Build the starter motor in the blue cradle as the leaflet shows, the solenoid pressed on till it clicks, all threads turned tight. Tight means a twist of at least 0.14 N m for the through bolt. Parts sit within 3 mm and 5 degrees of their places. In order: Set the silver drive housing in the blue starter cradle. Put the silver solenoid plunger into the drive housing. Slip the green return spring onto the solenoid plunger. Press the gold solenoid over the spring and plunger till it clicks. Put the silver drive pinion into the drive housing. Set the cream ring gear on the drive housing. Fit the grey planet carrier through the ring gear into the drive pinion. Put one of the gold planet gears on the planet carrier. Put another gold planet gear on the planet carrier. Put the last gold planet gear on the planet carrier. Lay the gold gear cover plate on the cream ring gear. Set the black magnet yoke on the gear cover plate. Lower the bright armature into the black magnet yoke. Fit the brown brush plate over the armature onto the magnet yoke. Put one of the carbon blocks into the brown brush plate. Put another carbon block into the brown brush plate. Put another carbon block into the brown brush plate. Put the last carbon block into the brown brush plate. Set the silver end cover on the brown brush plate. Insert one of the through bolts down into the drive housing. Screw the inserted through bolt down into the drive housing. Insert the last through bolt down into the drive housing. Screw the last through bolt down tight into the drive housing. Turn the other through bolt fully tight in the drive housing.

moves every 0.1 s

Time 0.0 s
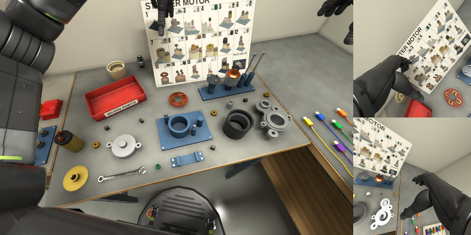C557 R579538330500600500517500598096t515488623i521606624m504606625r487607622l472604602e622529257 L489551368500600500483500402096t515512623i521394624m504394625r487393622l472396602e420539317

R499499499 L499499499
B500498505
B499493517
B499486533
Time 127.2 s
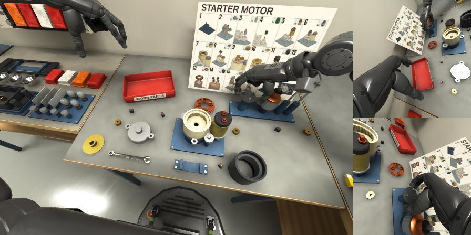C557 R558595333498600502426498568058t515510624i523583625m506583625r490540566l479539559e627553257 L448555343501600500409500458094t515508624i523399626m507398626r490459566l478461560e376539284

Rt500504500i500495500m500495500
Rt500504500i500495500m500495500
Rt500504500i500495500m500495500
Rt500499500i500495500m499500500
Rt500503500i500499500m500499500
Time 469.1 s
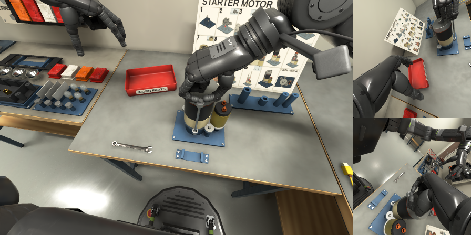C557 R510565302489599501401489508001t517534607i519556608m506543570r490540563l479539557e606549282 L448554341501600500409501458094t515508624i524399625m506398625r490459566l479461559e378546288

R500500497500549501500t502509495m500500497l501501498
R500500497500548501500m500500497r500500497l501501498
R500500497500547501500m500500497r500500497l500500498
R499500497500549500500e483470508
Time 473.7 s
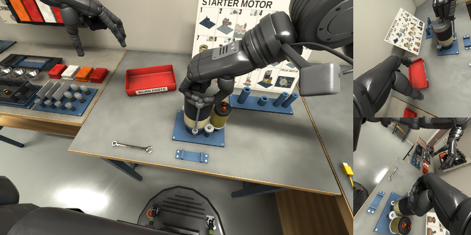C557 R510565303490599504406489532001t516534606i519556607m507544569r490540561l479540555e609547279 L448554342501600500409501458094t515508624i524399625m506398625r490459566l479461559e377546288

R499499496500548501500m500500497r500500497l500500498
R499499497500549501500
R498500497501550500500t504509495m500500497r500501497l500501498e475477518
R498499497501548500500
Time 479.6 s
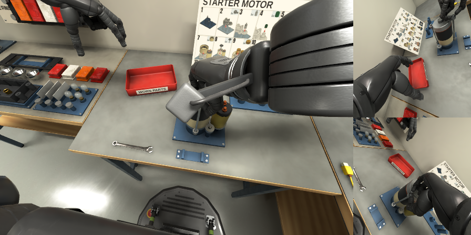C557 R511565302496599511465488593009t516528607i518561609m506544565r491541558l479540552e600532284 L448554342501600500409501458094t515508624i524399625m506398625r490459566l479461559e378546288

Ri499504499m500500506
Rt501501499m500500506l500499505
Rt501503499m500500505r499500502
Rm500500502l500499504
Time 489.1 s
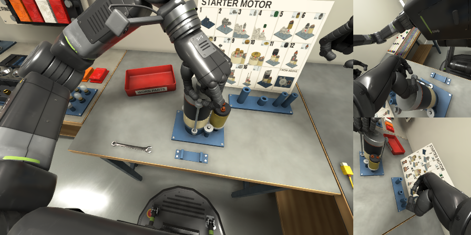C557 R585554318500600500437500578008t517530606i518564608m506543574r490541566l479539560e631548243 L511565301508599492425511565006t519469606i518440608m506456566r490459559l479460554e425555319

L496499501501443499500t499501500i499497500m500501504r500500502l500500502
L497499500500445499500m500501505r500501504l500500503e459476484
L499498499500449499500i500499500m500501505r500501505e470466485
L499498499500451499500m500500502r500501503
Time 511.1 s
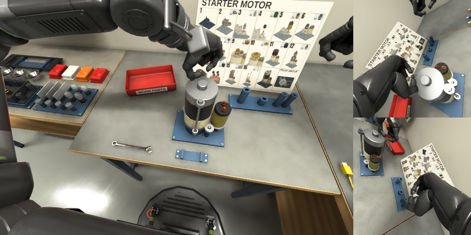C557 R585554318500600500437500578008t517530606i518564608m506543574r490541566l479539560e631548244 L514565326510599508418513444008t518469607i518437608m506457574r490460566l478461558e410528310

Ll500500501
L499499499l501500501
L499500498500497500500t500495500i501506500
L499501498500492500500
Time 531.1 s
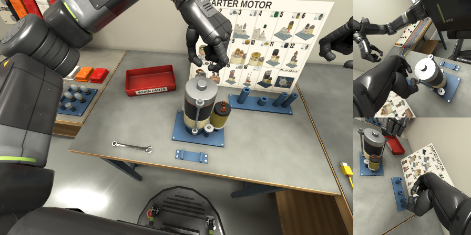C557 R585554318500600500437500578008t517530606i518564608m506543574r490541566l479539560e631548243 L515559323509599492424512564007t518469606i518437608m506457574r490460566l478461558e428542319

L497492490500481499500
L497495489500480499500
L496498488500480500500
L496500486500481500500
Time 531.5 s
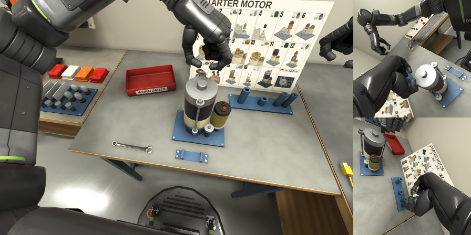C557 R585554318500600500437500578008t517530606i518564608m506543574r490541566l479539560e631548243 L514557319511599495409512541007t518469606i518437608m506457574r490460566l478461559e418539316

L496501486500481500500
L496501485500481500500
L495500485500480500500e482486489
L496501485500480499500e481485488
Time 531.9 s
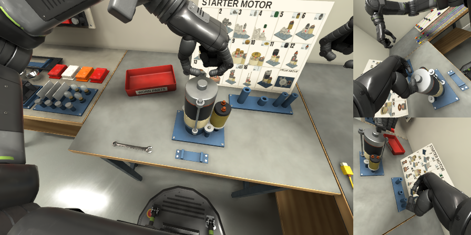C557 R585554318500600500437500578008t517530606i518564608m506543574r490541566l479539560e631548243 L513558314511599498402511515007t518469606i518437608m506457574r490460566l478461559e410535312

L496501485500481499500
L496501485500481500500
L496500486500481500500
L496501485500480500500
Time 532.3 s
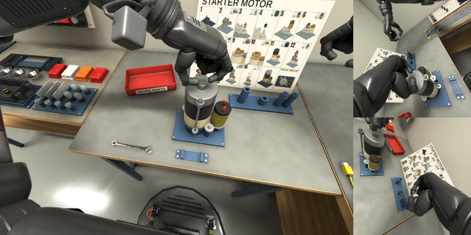C557 R585554318500600500437500578008t517530606i518564608m506543574r490541566l479539560e631548243 L512558308512599502401512488007t518469606i518437608m506457574r490460566l478461559e405528308

L496502485500480500500
L496502487500481500500
L497504490499482499500e502483493
L498506492499485499500
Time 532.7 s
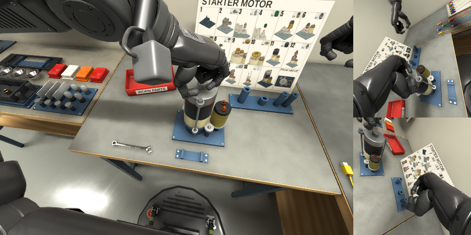C557 R585554318500600500437500578008t517530606i518564608m506543574r490541566l479539560e631548244 L511560303511599505408512462007t518469606i518437608m506457574r490460566l478461559e405521305

L498507495500490500500
L499505497500494500500
L499502499
hold
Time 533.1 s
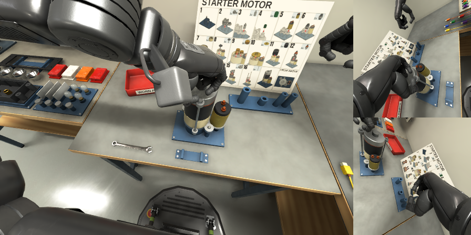C557 R585554318500600500437500578008t517530606i518564608m506543574r490541566l479539560e631548244 L511562302511599506413512452007t518469606i518437608m506457574r490460566l478461559e406519304

hold
hold
L498502499500499500500
L498505500500498500500
L498506500500498500500
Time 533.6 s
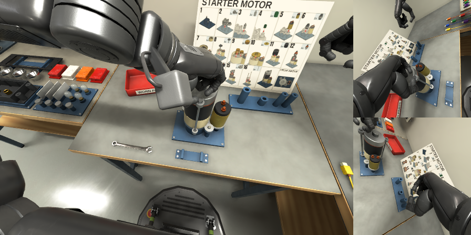C557 R585554318500600500437500578008t517530606i518564608m506543574r490541566l479539560e631548244 L510563303511599506414512451007t518469606i518437608m506457574r490460566l478461559e406519305

L498505500500498500500
L499503499
hold
hold
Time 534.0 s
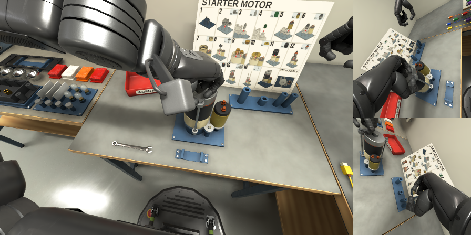C557 R585554318500600500437500578008t517530606i518564608m506543574r490541566l479539560e631548244 L510565303511599506415512450007t518469606i518437608m506457574r490460566l478461559e406520305

hold
L498499499
Lt500498500i500502500
L499501499t499496500i500505500
L499502499500499500500t500496500
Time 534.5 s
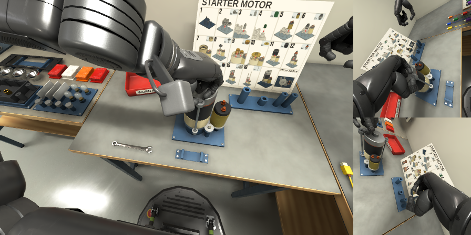C557 R585554318500600500437500578008t517530606i518564608m506543574r490541566l479539560e631548244 L510565303511599506415512449003t517467606i518439608m506457574r490460566l478461559e406520305

L499502499500498500500t500497500i501505500
L499500499500497500500t500498500i500505500
L499502499i501505500
L499505499t501498498i501504497
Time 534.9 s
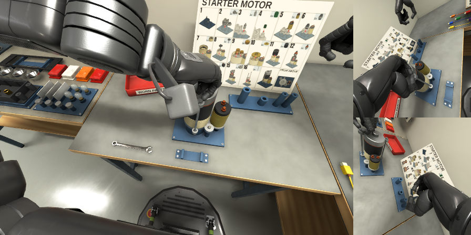C557 R585554318500600500437500578008t517530606i518564608m506543574r490541566l479539560e631548244 L510566303511599506416512447000t517465606i519443608m506457574r490460566l478461559e407520305

L499505500500502500500t502487492i503514490m500500498r500499498l501500498
L499505499500506501500t504477485i505522483m500500497r500500497
L499504499500518501500t504474483i505524481m500500497l501499497
L500504499500532500500t504473482i506525480m500500497r500500497
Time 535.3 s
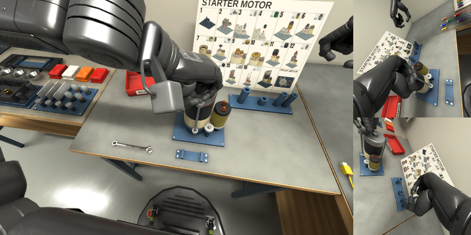C557 R585554318500600500437500578008t517530606i518564608m506543574r490541566l479539560e631548244 L510566303511599505408512462000t519464604i519443607m506456571r490460563l479460556e405522306

L500504499500540500500m500500497r500500497l501500498e492540511
L501504498500544500500i506526480m500500497r500500497l500500498e505553519
L501504498500546501500m500500497r500500497l500500498e517557523
L501505497499549501500e529548522
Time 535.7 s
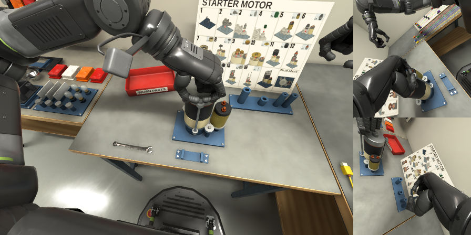C557 R585554318500600500437500578008t517530606i518564608m506543574r490541566l479539560e632548244 L511566303512599498403512521000t522462605i518443608m506456567r490460560l479460554e406540312

L501505496499553501500i506527479m500500497r500499497l500499498e537534520
L500505495499540500500e532521514
Li507527477m500500497r500499498l500499498
hold
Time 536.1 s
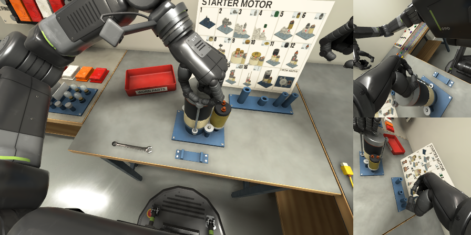C557 R585554318500600500437500578008t517530606i518564608m506543574r490541566l479539560e631548243 L511566302511599493420513559000t523462605i518443608m506456564r490459557l478459552e417549317

L498505497500502501500t498476481m500499498r500499499l500499499
hold
L499505497
L499504497500500501500t498484490i504519488
L499500497500499501500t500497499i501504499
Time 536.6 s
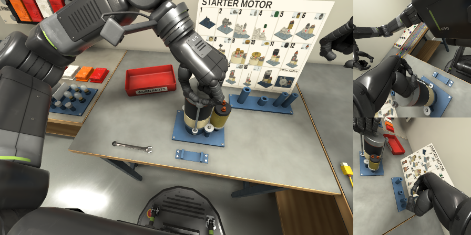C557 R585554318500600500437500578008t517530606i518564608m506543574r490541566l479539560e631548243 L511566302510599493421513560000t522462605i518443608m506455563r490458557l478458551e417549317

L499497497t500501500i500499500
L499497498500499500500t501501500i500498500
L499498499500494500500t501502499i499497500
L498498500500480500500t501502499i500496500
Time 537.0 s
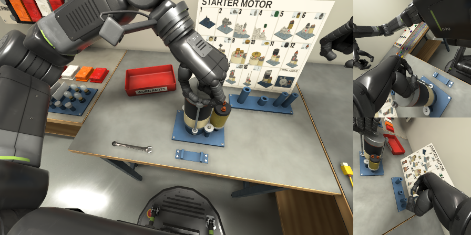C557 R585554318500600500437500578008t517530606i518564608m506543574r490541566l479539560e631548243 L511565302510599493418512557001t522465606i518441608m506455563r490458557l478458551e417548317

L497498500500468500500t499505499i499495500m500501504r500501502l500501501
L497498499500463499500t497505500m500500506l501503503e473480486
L497499499500462499500t496504501m500500506r500501506l500501503
L498499500500461500500t497501501m500500506l500501505
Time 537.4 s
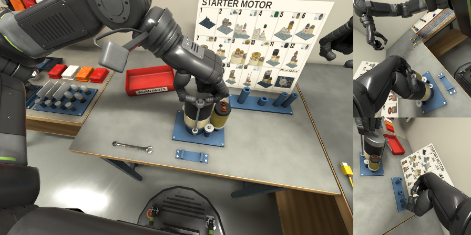C557 R585554318500600500437500578008t517530606i518564608m506543574r490541566l479539560e631548244 L511565302512599499401512512008t520470606i518437608m506456568r491460559l479460554e407541312

L498499500500467500500m500501505l500501504
L499499500500481499500t499499500m500500502r500500502l501501504
L499499499m500500502r500500502
Lm500500502l500500502
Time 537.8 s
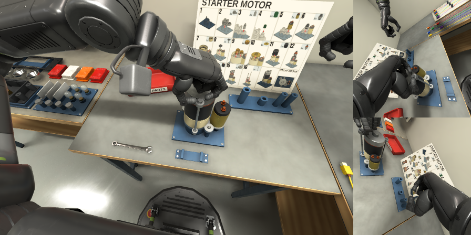C557 R585554318500600500437500578008t517530606i518564608m506543574r490541566l479539560e631548244 L510565303512599502403513481008t518469606i518436608m506456572r491460564l479461558e404536310

Lm500500502r500500502
Lt499499500i500502500l500500501
L499500499500496500500t500496500i501505500
L499501499500490500500i501505500
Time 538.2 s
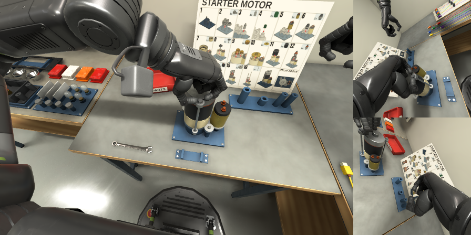C557 R585554318500600500437500578008t517530606i518564608m506543574r490541566l479539560e631548244 L510565302512599502403513480006t517468606i518438608m506457574r491460566l479461560e405535310

L499501499500489500500t500496500i501506500e500490498
L498500499500492500500t500499500i501506500
L499502499t500503500i501506500
L499505500t500499498i500503497
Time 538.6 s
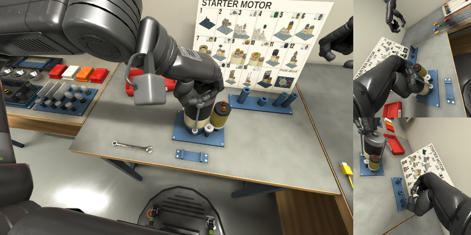C557 R585554318500600500437500578008t517530606i518564608m506543574r490541566l479539560e631548244 L511566303512599504406513468002t518467606i519444609m506457574r491460566l479461560e405533309

L498506499500502501500t500497498i500503497m500500499r499500499l500500499
L498505499500504501500i500502498m500500498l500500498
L499504499500517501500r500500498
L500504499500532501500i501505499m500500498e503532509
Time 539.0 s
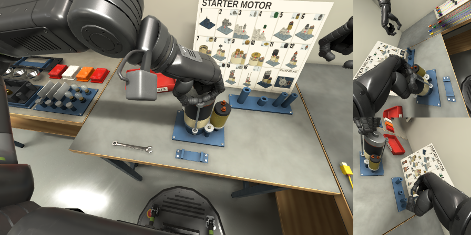C557 R585554318500600500437500578008t517530606i518564608m506543574r490541566l479539560e631548244 L511566303512599503403512478001t518465605i519443607m506456572r490460565l478461558e405535310

L500504499500544500500e515551516
L500504499499551500500t500496498i501506498m500500498r500499499l501499499e528551519
L500505498499555500500e536535517
L500505497500557500500t500495498i501508497r500499498
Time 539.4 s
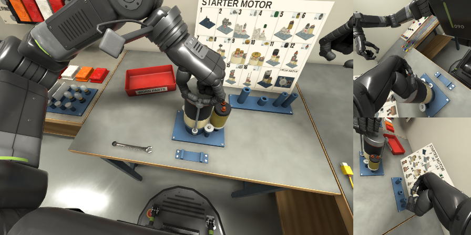C557 R585554318500600500437500578008t517530606i518564608m506543574r490541566l479539560e631548244 L511566302510599494415512551001t519465605i519443607m507456570r490459563l479460557e414551316

L499504496500550499500
L499504497499529499500t499493498i501509497m500500499l500500499
hold
L499504498500503500500t498492496i502510495
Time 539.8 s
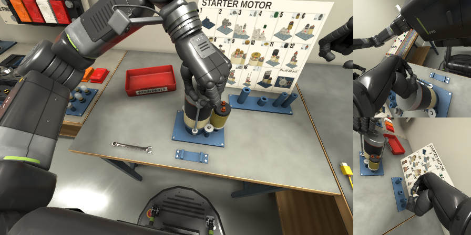C557 R585555318500600500437500578008t517530606i518564608m506543574r490541566l479539560e631548243 L511566302508599490437513577001t520466605i518443608m507456569r490459562l479460556e426554320

hold
Lt498491495i502511494m500500499l500500499
hold
Lt499493497i502508496
L499502499t500498499i501502499m500500501l500500501
L499500499t500501500i500499500m500500501l500500501
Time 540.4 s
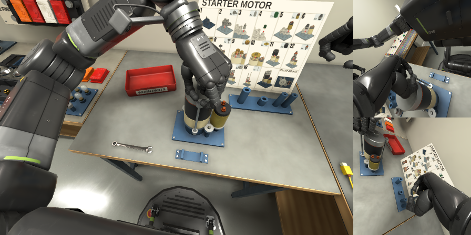C557 R585555318500600500437500578008t517530606i518564608m506543574r490541566l479539560e631548244 L511566302507599490438512577001t520466605i519443607m507456569r490459562l479460556e426554320

L499498498t500502500i499498500
L499494498t500503500i499498500
L499488499t500503501i500497500
L499486499t499503500i499495500m500500502r500500502l500500501
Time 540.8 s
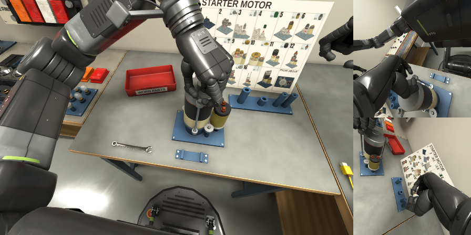C557 R585554318500600500437500578008t517530606i518564608m506543574r490541566l479539560e631548243 L511564301508599490438512578005t520468605i518441607m507456569r490459562l478460556e427553320

L499490499t498501500l500500502
Lt498500500m500500504l501501503
Lt499500501m500500502r500500502
Lm500500502
hold
Lr500501501
L499498499500499500500t500499500m500500501
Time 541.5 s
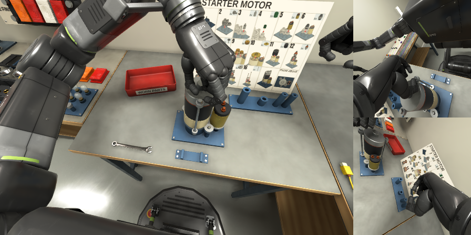C557 R585554318500600500437500578008t517530606i518564608m506543574r490541566l479539560e631548243 L511562301508599490438512578008t518470606i518436608m507457573r490459565l479461559e427552320

L499495500500495500500
L499492502500491500500
L499492504500486500500
L499494506500483500500e485491496
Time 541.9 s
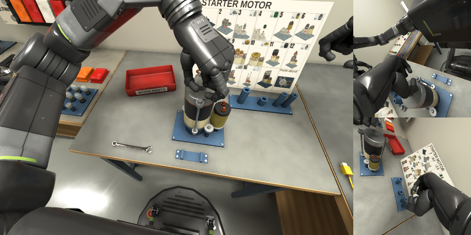C557 R585555318500600500437500578008t517530606i518564608m506543574r490541566l479539560e631548243 L511559302508599491429512570007t518469606i518436608m507457574r491460566l479461559e425550319

L499496509501481500500
L500498511501481500500
L500500512500481499500
L501500512500481499500
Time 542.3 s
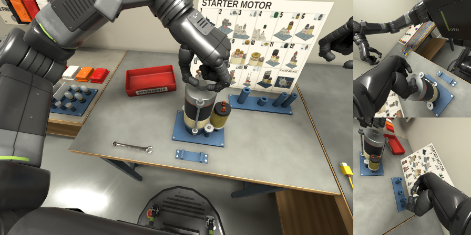C557 R585555318500600500437500578008t517530606i518564608m506543574r490541566l479539560e631548244 L512559307511599494413512549007t518469606i518436608m507457574r491460566l479461559e418548318

L500499511500480500500
L500499511500480500500
L500499511500481500500
L500500512501481500500e489490495
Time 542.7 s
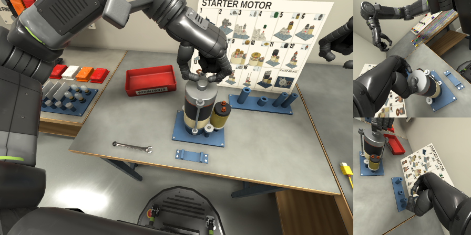C557 R585555318500600500437500578008t517530606i518564608m506543574r490541566l479539560e631548243 L512559312512599496404512526007t518469606i518436608m507457574r491460566l479461559e414546316

L501500512501481500500
L501499511500481499500
L500499511500481499500
L500499511500480500500
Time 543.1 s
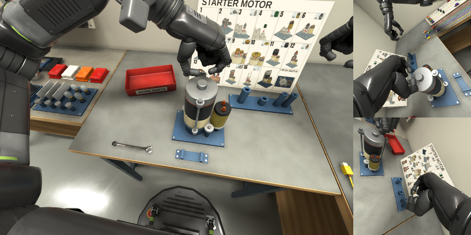C557 R585554318500600500437500578008t517530606i518564608m506543574r490541566l479539560e631548243 L513559317512599500401512495007t518469606i518436608m507457574r491460566l479461559e410541314

L501499511501480500500
L501500511501481500500
L500500511500481500500
L500501510500481500500e501488498
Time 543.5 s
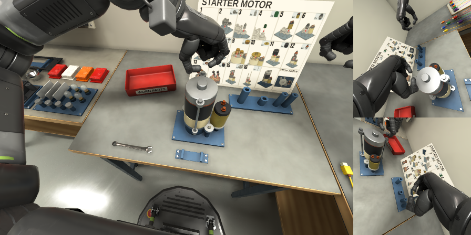C557 R585554318500600500437500578008t517530606i518564608m506543574r490541566l479539560e631548243 L514559322512599504405512472007t518469606i518436608m507457574r491460566l479461559e410538313

L500503508500482500500
L500505506500484500500
L500506503500489500500
L499505500501494500500
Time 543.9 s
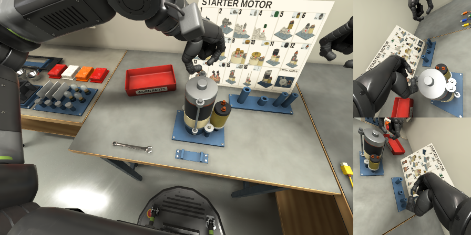C557 R585554318500600500437500578008t517530606i518564608m506543574r490541566l479539560e631548243 L514561326510599506415512448007t518469606i518436608m507457574r491460566l479461559e411534313

hold
L499500499500499500500
hold
L499499499
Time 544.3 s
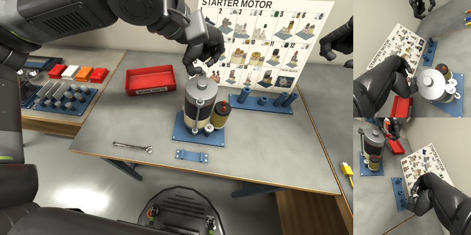C557 R585554318500600500437500578008t517530606i518564608m506543574r490541566l479539560e631548243 L514562326510599506416512446007t518469606i518436608m507457574r491460566l479461559e411534313

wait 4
L498499500
hold
hold
hold
